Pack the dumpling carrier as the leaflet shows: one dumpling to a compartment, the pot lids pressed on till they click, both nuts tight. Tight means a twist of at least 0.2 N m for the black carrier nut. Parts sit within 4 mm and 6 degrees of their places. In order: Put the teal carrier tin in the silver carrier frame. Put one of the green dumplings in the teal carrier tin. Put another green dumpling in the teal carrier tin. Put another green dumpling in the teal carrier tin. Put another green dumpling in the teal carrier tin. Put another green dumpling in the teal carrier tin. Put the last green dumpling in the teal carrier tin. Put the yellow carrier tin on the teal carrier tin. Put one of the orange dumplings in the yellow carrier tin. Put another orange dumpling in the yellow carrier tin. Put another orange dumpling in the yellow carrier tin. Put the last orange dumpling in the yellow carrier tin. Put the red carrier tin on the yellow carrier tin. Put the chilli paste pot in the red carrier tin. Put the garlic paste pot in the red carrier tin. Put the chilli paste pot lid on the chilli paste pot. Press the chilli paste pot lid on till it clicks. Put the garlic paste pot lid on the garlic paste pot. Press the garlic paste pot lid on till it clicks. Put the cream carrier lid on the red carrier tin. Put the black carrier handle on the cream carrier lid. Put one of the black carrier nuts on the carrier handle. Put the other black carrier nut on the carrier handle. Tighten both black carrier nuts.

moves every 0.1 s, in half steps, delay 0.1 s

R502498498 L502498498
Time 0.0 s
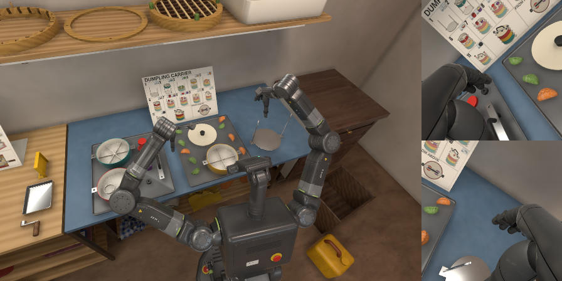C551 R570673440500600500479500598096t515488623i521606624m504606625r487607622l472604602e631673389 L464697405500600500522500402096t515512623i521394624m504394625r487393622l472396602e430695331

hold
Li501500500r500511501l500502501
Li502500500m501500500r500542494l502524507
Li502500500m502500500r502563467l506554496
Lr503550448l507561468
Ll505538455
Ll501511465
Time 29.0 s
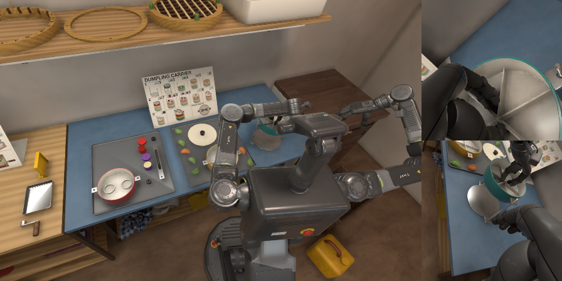C551 R677680424500600500403500525096t515488623i521606624m504606625r487607622l472604602e709662352 L596708453500600501532501405025t514476625i523437626m506435626r490457556l478458551e528658404

hold
hold
hold
L496496498502500498500
L496498498506500498500
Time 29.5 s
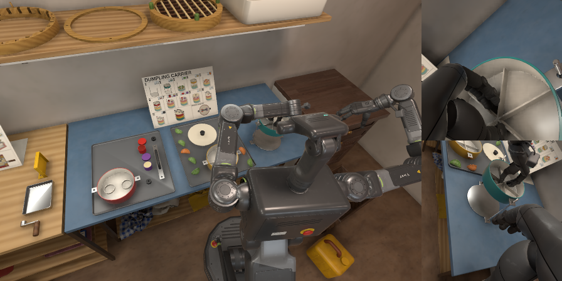C551 R677680424500600500403500525096t515488623i521606624m504606625r487607622l472604602e709662352 L596709453500600501532501405025t514476625i523437626m506435626r490457556l478458551e528659404

L498504498
L498506498500500498500
L498508498e504502500
L496508498e504500500
L498508498
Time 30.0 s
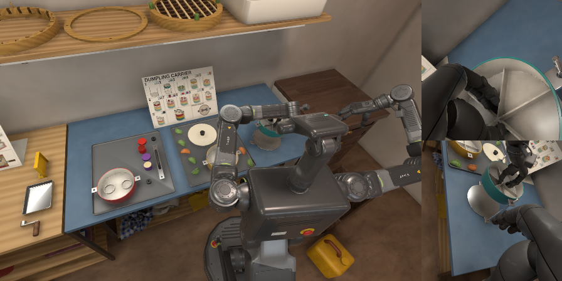C551 R677680424500600500403500525096t515488623i521606624m504606625r487607622l472604602e709662352 L596711453501600503532502405025t514476625i523437626m506435626r490457556l478458551e527660405

L498508498
L498510498
L498510498
L498508498e508520503
L498508498e508526503
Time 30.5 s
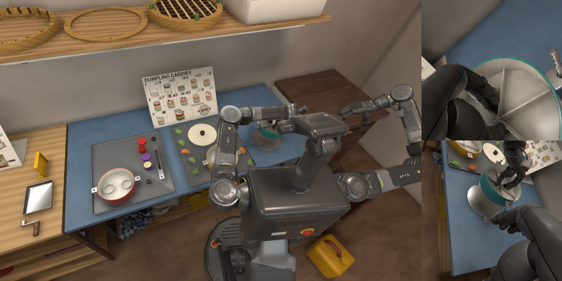C551 R677680424500600500403500525096t515488623i521606624m504606625r487607622l472604602e709662352 L596714453501600503531502405025t514476625i523437626m506435626r490457556l478458551e527661405

L498508498498500500500e504524500
L496508498
L498508496
L498510496
L498508498
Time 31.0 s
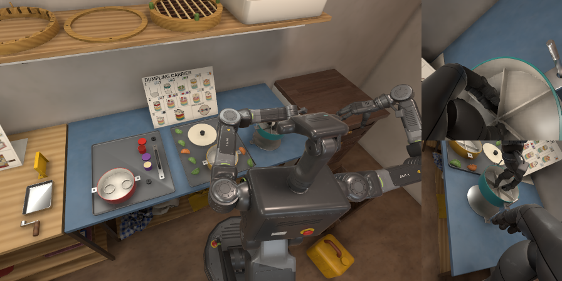C551 R677680424500600500403500525096t515488623i521606624m504606625r487607622l472604602e709662352 L596717453501600502531501405025t514476625i523437626m506435626r490457556l478458551e527665405

L498508498
L498508498
L498508498
L498508498
L498508498
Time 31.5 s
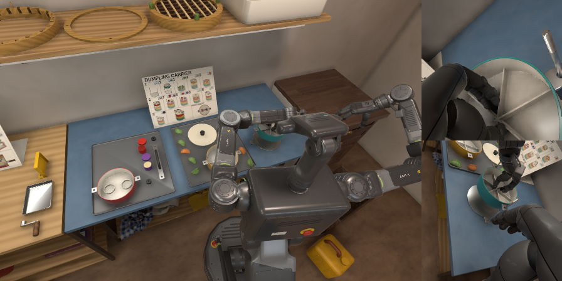C551 R677680424500600500403500525096t515488623i521606624m504606625r487607622l472604602e709662352 L596720453501600502532501405025t514476625i523437626m506435626r490457556l478458551e527667405

L498510498
L498510498
L498508498
L498508498
L498508498e506520500
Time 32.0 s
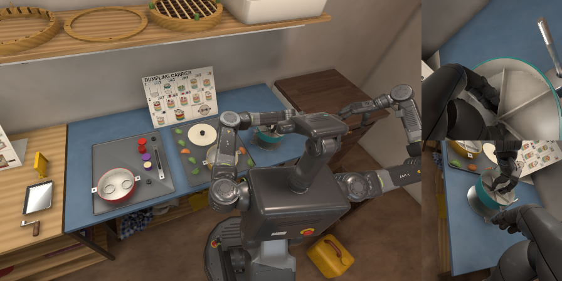C551 R677680424500600500403500525096t515488623i521606624m504606625r487607622l472604602e709662352 L596723453501600502531501405025t514476625i523437626m506435626r490457556l478458551e527669405

L498508498e502526498
L498508498e504524498
L496508498
L496510498
L498508498
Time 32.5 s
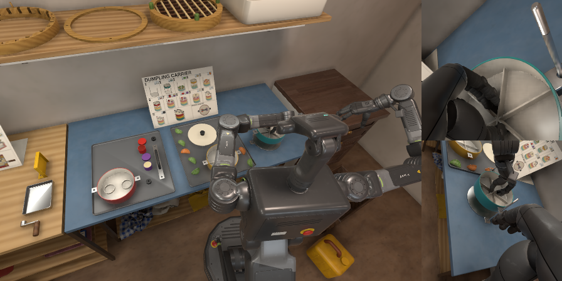C551 R677680424500600500403500525096t515488623i521606624m504606625r487607622l472604602e709662352 L596726453501600502531501405025t514476625i523437626m506435626r490457556l478458551e527673405

L498508498
L498510498
L498508498
L498508498
L498508496
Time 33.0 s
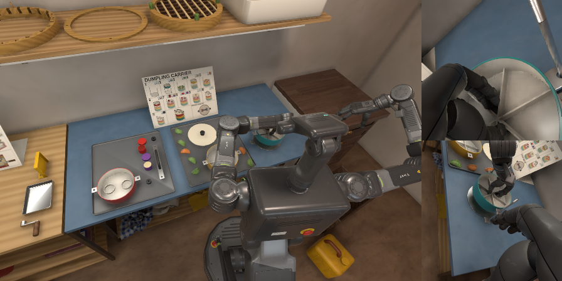C551 R677680424500600500403500525096t515488623i521606624m504606625r487607622l472604602e709662352 L596729453501600502532501405025t514476625i523437626m506435626r490457556l478458551e527675405

L498508498
L498508498
L498508498
L498508496
L498508498
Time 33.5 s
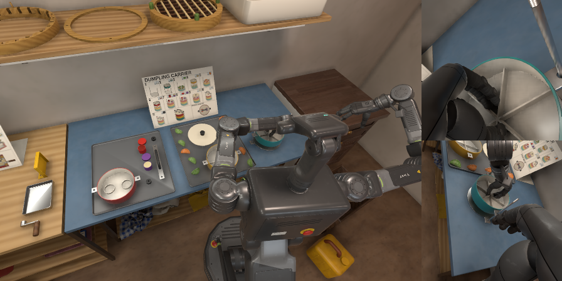C551 R677680424500600500403500525096t515488623i521606624m504606625r487607622l472604602e709662352 L596732453501600502531501405025t514476625i523437626m506435626r490457556l478458551e527677404

L498510498e502520496
L498510498e504524496
L498508498e504522496
L498508498
L498506498
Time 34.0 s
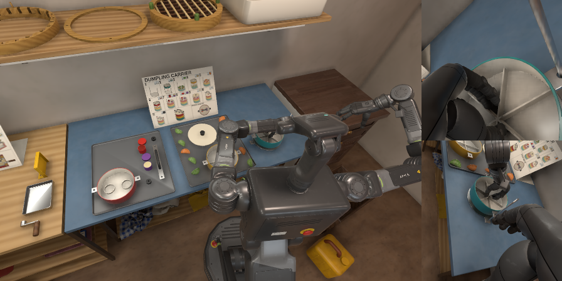C551 R677680424500600500403500525096t515488623i521606624m504606625r487607622l472604602e709662352 L596735453501600502531501405025t514476625i523437626m506435626r490457556l478458551e527681404

hold
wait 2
L498498498
L498500498
L498502498
L498504498
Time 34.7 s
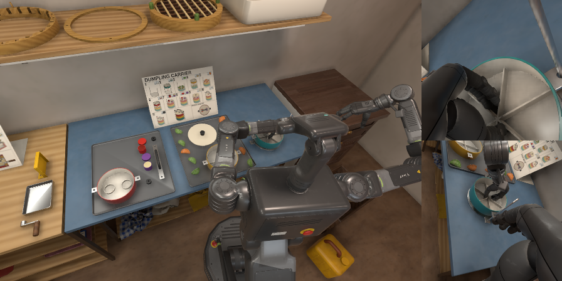C551 R677680424500600500403500525096t515488623i521606624m504606625r487607622l472604602e709662352 L596736453501600502531501405025t514476625i523437626m506435626r490457556l478458551e527682404

L498504498
L498506498
L498506498
L498506498
L498502498
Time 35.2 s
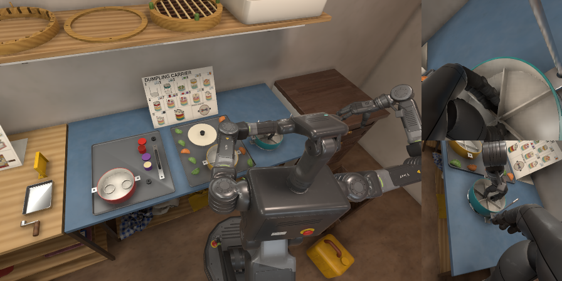C551 R677680424500600500403500525096t515488623i521606624m504606625r487607622l472604602e709662352 L596739453501600502531501405025t514476625i523437626m506435626r490457556l478458551e527683403

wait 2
L498498498t501482496i500508498m499510496
Lt500494499i500503499m500504499
Lt500501500i500499500m500499500
Lt500501500
Lt500501500i500498500m499498500
Lt500502500i500497500m499498500
Lt500505500i500492500m500493500r500501501l500501501
Lt500506499i500488499m500492499r500503503
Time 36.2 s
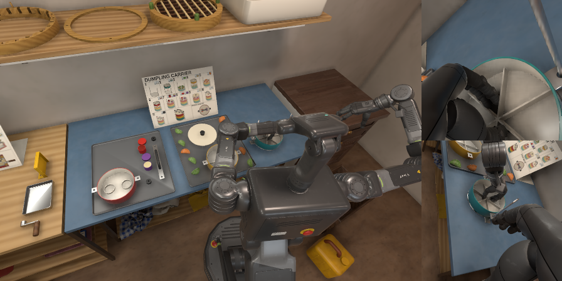C551 R677680424500600500403500525096t515488623i521606624m504606625r487607622l472604602e709662352 L596739453501600502531501405030t515479625i523435626m506432626r490457556l478458551e527684403

Li501491499m500493499r500502506l501502505
Lt501500500i501497500m500499500r500501504l501501504
Lt501496500i501501500r500500503l501501506
Li500502500m500502500r500500502
Lt500497500r500500502l500501503
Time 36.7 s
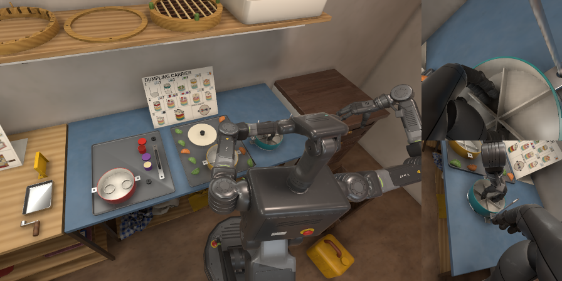C551 R677680424500600500403500525096t515488623i521606624m504606625r487607622l472604602e709662352 L596739453501600502531501405042t515483624i524425625m506425626r490460561l479460556e527684403

Lr500500502
Lr500500502l500500501
Lr500500502
L498480498t500499500r500500502
L498450498
L498412498
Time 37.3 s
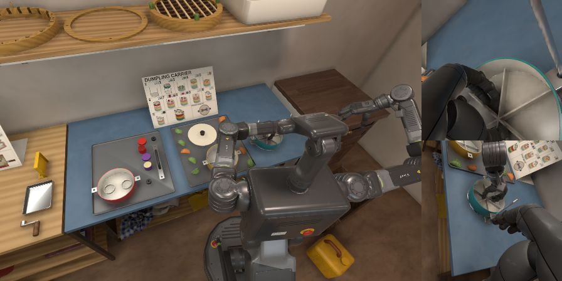C551 R677680424500600500403500525096t515488623i521606624m504606625r487607622l472604602e709662352 L596737453501600502531501405039t515480624i524426625m506426625r490460566l478461559e527684403

L498384498e501436508
L498368498e502418506
L498362498e506398502
L498364498e510386497
L498366498e513386489
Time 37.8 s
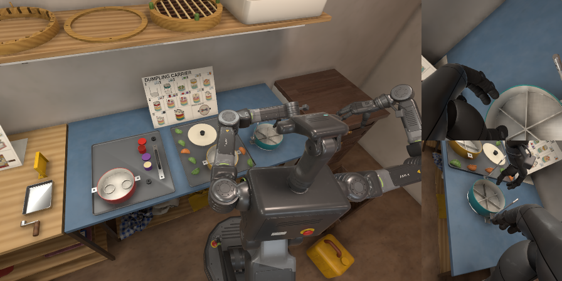C551 R677680424500600500403500525096t515488623i521606624m504606625r487607622l472604602e709662352 L596708453501600502532501405039t515480624i524426625m506426625r490460566l478461559e526667405

L498378498e511398483
L498394498e513418481
L498432496e511448485
L498466498
L498490498
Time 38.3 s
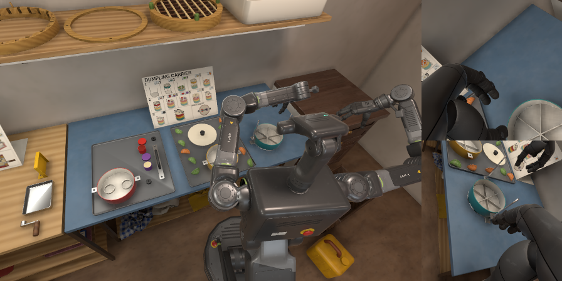C551 R677680424500600500403500525096t515488623i521606624m504606625r487607622l472604602e709662352 L596684453501600502532501405039t515480624i524426625m506426625r490460566l478461559e528645402

hold
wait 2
Lt500504501i499496501m500504498
Lt500513502i497485502m499517487
Lt500524501i496476501m499529467
Lt500527498i493478498m500523459
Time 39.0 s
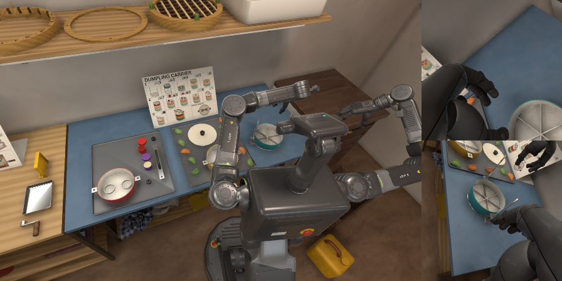C551 R677680424500600500403500525096t515488623i521606624m504606625r487607622l472604602e709663353 L596684453501600502531501405043t515485626i523420627m506433621r490460566l478461559e528644401

Lt500519497i494484496m501511466
Lm501503485
Lm500501494
Lm500500497
Lm500499497
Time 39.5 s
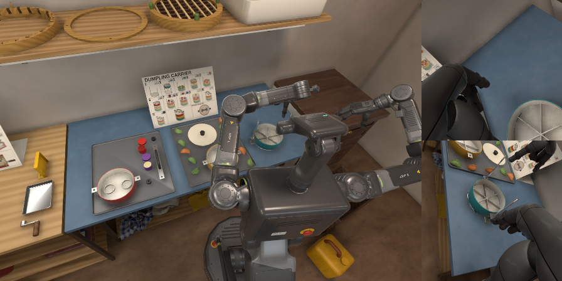C551 R677680424500600500403500525096t515488623i521606624m504606625r487607622l472604602e709663353 L596684453501600502532501405069t515511623i515398625m506457577r490460566l478461559e528644401

hold
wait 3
L468502504500494502500t500492501i500504500
L435508511500488504500t500487501i500510500
L396514520498480504500t500485501i500511500
L376516525498476504500t500488500e426502503
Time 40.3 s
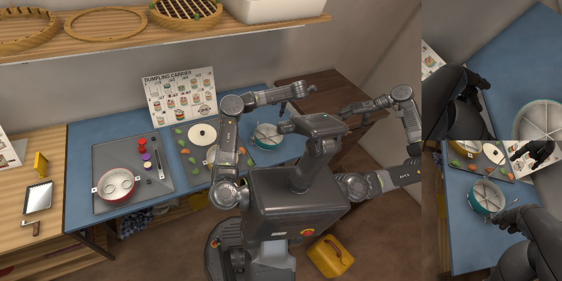C551 R677680424500600500403500525096t515488623i521606624m504606625r487607622l472604602e709663353 L591685454500600502535502406060t515504624i515403626m506456574r490460566l478461559e524644402

L364518528496474506500t500488500i500508500
L362518526495474508500t500487500i500512500
L362518526496474506500t500490500i500512500
L362520526496474506500t500497500i500504500e428510491
L362524528496474506500t500498500i500504500e435512489
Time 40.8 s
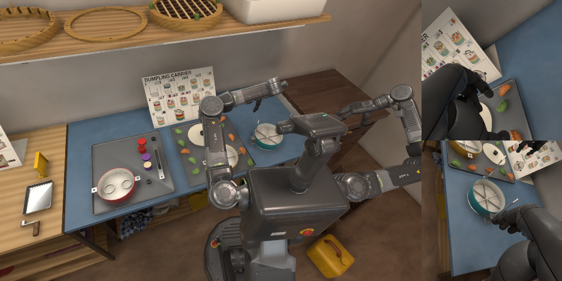C551 R677680424500600500403500525096t515488623i521606624m504606625r487607622l472604602e709663353 L559690460496600498554501416032t515485625i515421626m506456574r490460566l478461559e505647402

L368536526496474506500t500501500i500502500e441516488
L388566522496478504500t501494499i501509499m500500499r500500499l501500499
L415594516498484504500t500499500i500502500m500501500r500499500l501500500
L449620508498490502500t500499500i500499500m500500501
L478626502i499497500m500500501r500500501l500500501e495562508
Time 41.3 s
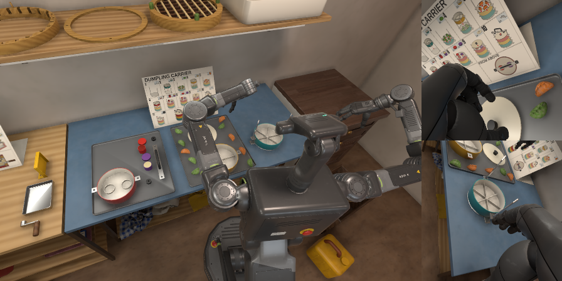C551 R677680424500600500403500525096t515488623i521606624m504606625r487607622l472604602e709663352 L530703466493600493569500428024t515481624i516427625m506457574r490460565l479461559e490653399

L494610498
L498584498
L498546498
hold
L500498498
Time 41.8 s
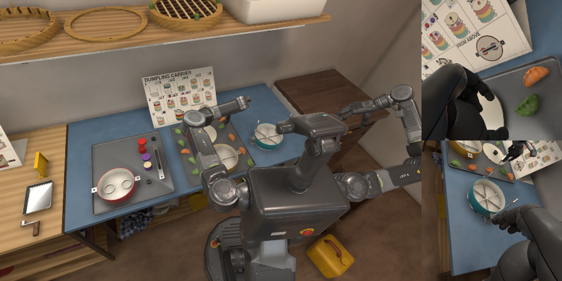C551 R677680424500600500403500525096t515488623i521606624m504606625r487607622l472604602e709663352 L527727467493599492570500429027t515482624i515425625m506457575r490460566l479461560e489666400

hold
hold
hold
L503518510500498500500
L508540523500496500500
L512560527
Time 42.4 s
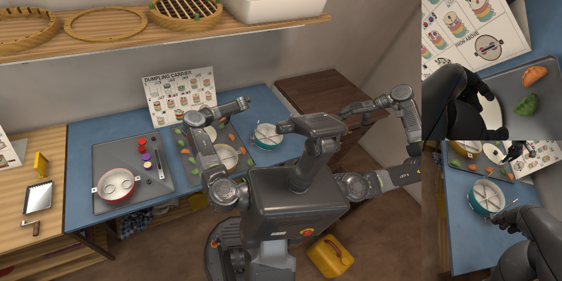C551 R677680424500600500403500525096t515488623i521606624m504606625r487607622l472604602e709662352 L528728468493600493571500429027t515482624i515425625m506457575r490460566l479461560e490666400

L509562521
L503552510502498500500e524526506
L500538502
L498518498
hold
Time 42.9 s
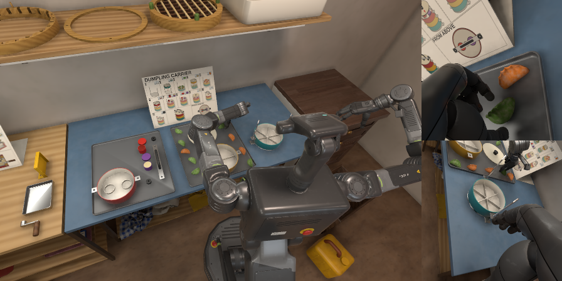C551 R677680424500600500403500525096t515488623i521606624m504606625r487607622l472604602e709663352 L530741472493599493572500431027t515482624i515425625m506457575r490460566l479461560e497674402

hold
hold
Lt500495500i500504500
hold
Lt500495500i500504500
Lt500496500i500504500
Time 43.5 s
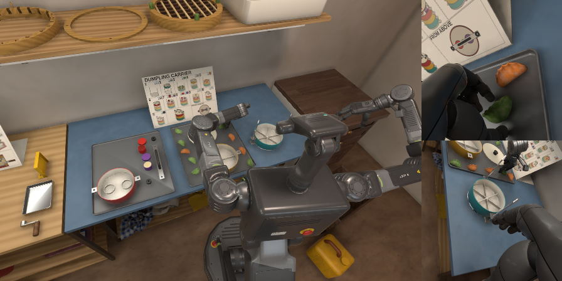C551 R677680424500600500403500525096t515488623i521606624m504606625r487607622l472604602e709663352 L530743472493599493572500431022t515478624i515427625m506457575r490460566l479461560e497675402

Lt500496500i500504500
Lt500496500i500504500
Lt500496500i500504500
Lt500496500i500504500
Lt500501500i500502500
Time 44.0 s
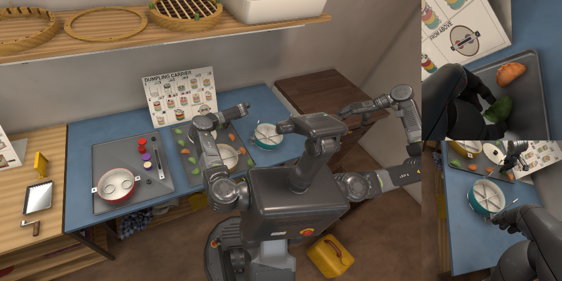C551 R677680424500600500403500525096t515488623i521606624m504606625r487607622l472604602e709663352 L530742472493600493572500431013t515473625i515432625m506457575r490460566l479461560e497674402

Lt500498499i500502499m500500499r500500499l500500499
Lm500500497r500500497l500500498
Lt500496499i500503499
Li500503500m500500497l500500498
L498498498r500499499
Lr500499499
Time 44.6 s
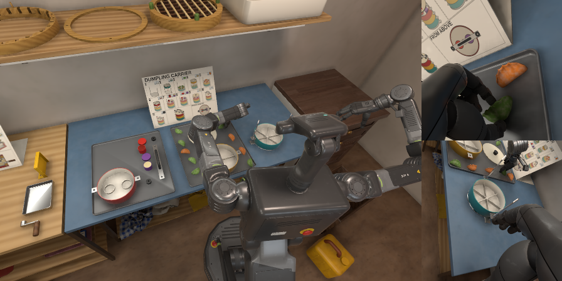C551 R677680424500600500403500525096t515488623i521606624m504606625r487607622l472604602e709663352 L530742472493599493572500431012t515472624i515433625m506456572r490460564l479461558e497674402

L498494498
L498476498
L498452498
L498416498
L500388498e494440500
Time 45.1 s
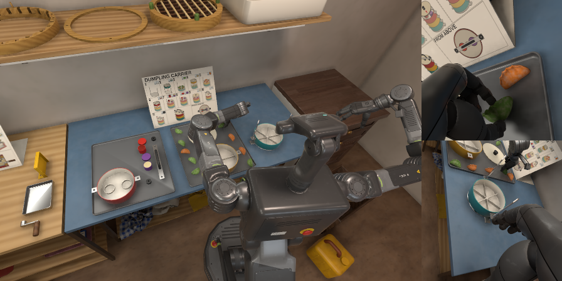C551 R677680424500600500403500525096t515488623i521606624m504606625r487607622l472604602e709663352 L530739472493600493572500431012t515472624i515434625m506456571r490459563l478461557e496673402

L513370491e500428498
L530370480e512430499
L559380466498502500500e528436500
L580400454
L598424443500504500500
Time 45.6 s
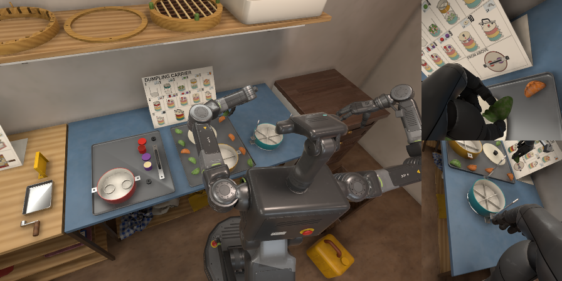C551 R677680424500600500403500525096t515488623i521606624m504606625r487607622l472604602e709662352 L535710469493600493572500431012t515472624i515434625m506456571r490459563l478461557e497657402

L609438436e564456503
L613444432500504500500e581438496
L611446434e587438492
L613446434498502500500
L613452436498502500500
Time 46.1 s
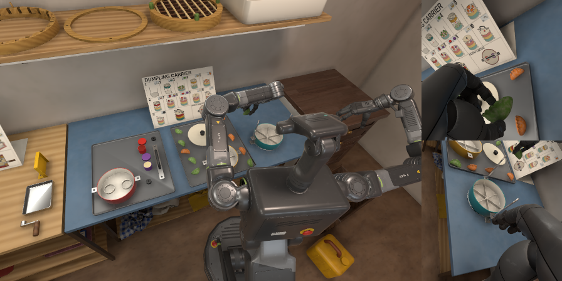C551 R677680424500600500403500525096t515488623i521606624m504606625r487607622l472604602e709663352 L562694454493600494570501429012t515472624i515434625m506457571r490459563l478461557e513644402

L609484436498504500500
L601522441
L565574461500502500500
L532612480e531558510
L505636492e509574515
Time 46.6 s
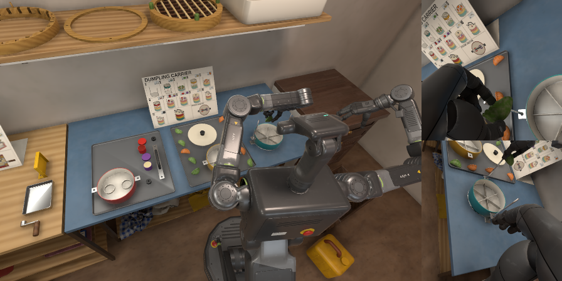C551 R677680424500600500403500525096t515488623i521606624m504606625r487607622l472604602e709662352 L587694441492599493569501427012t515472624i515434625m506457571r490459563l478461557e532645401

L498632498e505588514
L498608498e501586510
L500584498e504568504
L500544498e504536500
Le504516500
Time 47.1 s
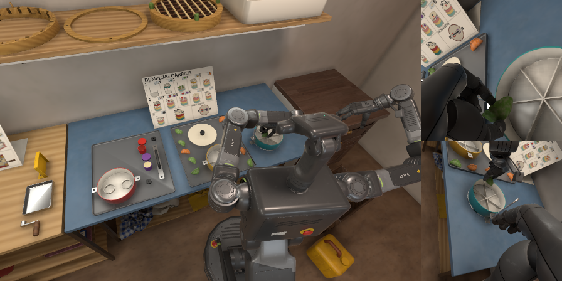C551 R677680424500600500403500525096t515488623i521606624m504606625r487607622l472604602e709662352 L588724440492599493569500427012t515472624i515434625m506457571r490459563l478461557e533664404

hold
hold
hold
hold
L498518498e500522498
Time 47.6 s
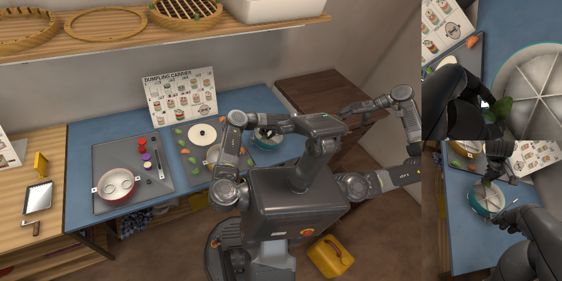C551 R677680424500600500403500525096t515488623i521606624m504606625r487607622l472604602e709663353 L588726440492599493569500427012t515472624i515434625m506457571r490459563l478461557e533666404

L498538498e502544498
L498554498e504552496
L498554498e504550496
L498544498e504542496
L498532496e502536496
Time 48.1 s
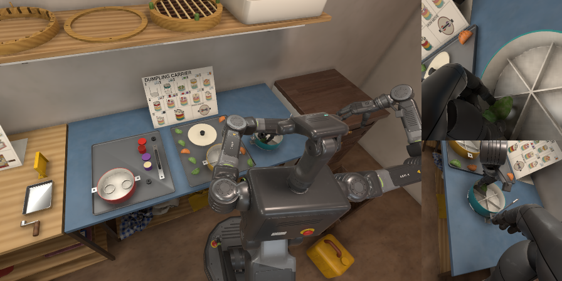C551 R677680424500600500403500525096t515488623i521606624m504606625r487607622l472604602e709662352 L588735440492599493569500427012t515472624i515434625m506457571r490459563l478461557e534674404

L498514498
hold
hold
hold
Lt500499500i500501500
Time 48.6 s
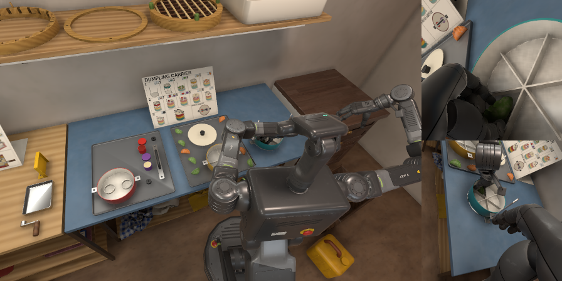C551 R677680424500600500403500525096t515488623i521606624m504606625r487607622l472604602e709663353 L588740440492599493569500427011t515471624i515434625m506457571r490459563l478461557e534679403

Lt500501500i500501500
Li500499500
Lt500502500i500498500
Lt500502500
hold
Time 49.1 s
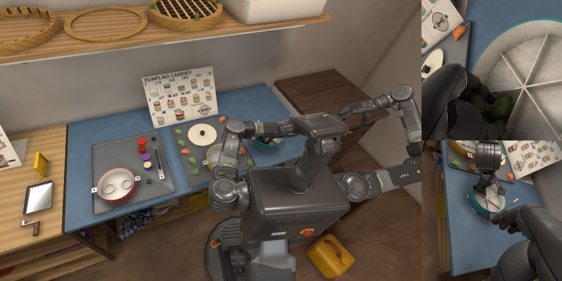C551 R677680424500600500403500525096t515488623i521606624m504606625r487607622l472604602e709663353 L588740440492599493569500427012t515471624i515432626m506457571r490459563l478461557e534679403

Lt500503500
hold
Lt501504501
hold
Lt501504501i500499500
L500496498
L500480498t501504501i500498500
L498458498t501504501
L498430498i500499500
L496408498t500500499i500501500m500500501r500500501l500500501
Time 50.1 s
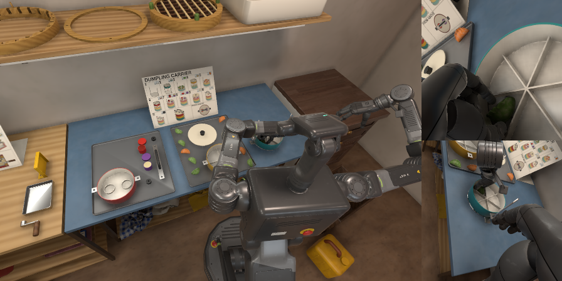C551 R677680424500600500403500525096t515488623i521606624m504606625r487607622l472604602e709663353 L588736440492599493568500427017t515475624i515430626m506457571r490459563l478461557e533677404

L498382498t500499500m500500502r500500502l500500502e500426502
L496366500500502500500e500386496
L496354498m500500502r500500502e501372488
L490356495500504500500m500500502r500501501e495376482
L459380485500514498500e451394482
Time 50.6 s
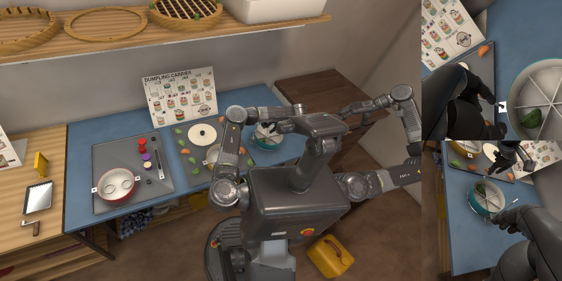C551 R677680424500600500403500525096t515488623i521606624m504606625r487607622l472604602e709662352 L588708440492599494568501427016t515475625i516431626m506457572r490459565l478461559e532656403

L423408478502528496500e397418486
L388466468502540494500l501500501e352462491
L372510463502548494500e327498485
L367544460502550494500e318524473
L367554460502552494500e319540455
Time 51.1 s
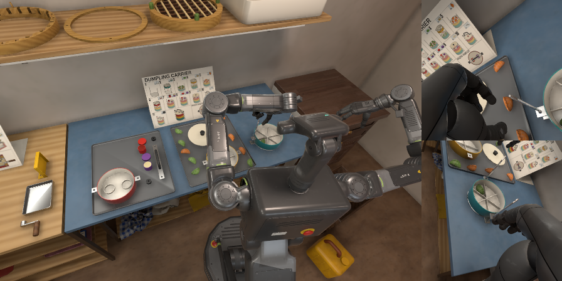C551 R676679424500600500403500525096t515488623i521606624m504606625r487607622l472604602e709662352 L569691435494600497548500412016t515475625i516431626m506457574r490460566l479461560e505640400

L371550460501552492500e324550433
L371552460501550492500e324554409
L369552460501550492500
L367554460500550494500
L367552460498550494500
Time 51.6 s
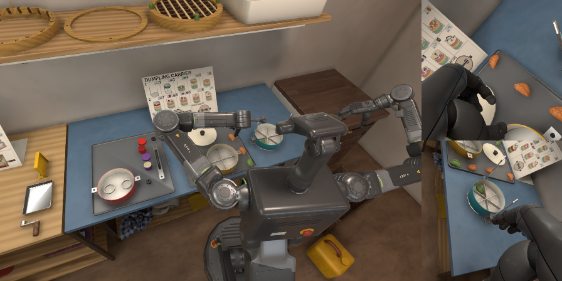C551 R677680424500600500403500525096t515488623i521606624m504606625r487607622l472604602e709663352 L538705425500600500506500400016t515475625i516431626m506457574r490460566l479461560e462653381

L366550462498550494500
L370550462499550492500
L372548465499550492500
L378548467498548494500
L380546471498546494500
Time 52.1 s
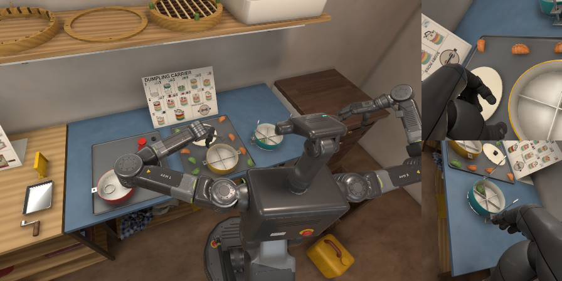C551 R677680424500600500403500525096t515488623i521606624m504606625r487607622l472604602e709663352 L506717416506600498464500407016t515475625i516431626m506457574r490460566l479461560e438666340

L396542474496540496500
L415532480498534496500
L449520486498522498500
L476508494
hold
